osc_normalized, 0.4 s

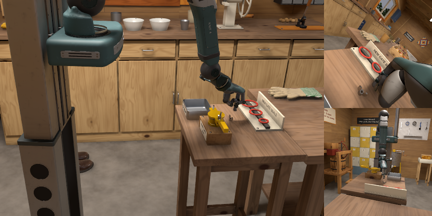R 596 241 59, 13 5 -99, 91 38 14, 0, tips 21 44 80, 17 48 125, 6 43 74. Base. Camera 309 -1074 667, -1 91 -42, 100 2 3

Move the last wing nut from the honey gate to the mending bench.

[-0.022, -0.043, 0.081, -0.003, -0.002, -0.017, 1.00, 0.000, 0.000, 0.000, 0.000, 0.000, 0.000, 0.000, 0.000, 0.000, 0.000, 0.000, 0.000]
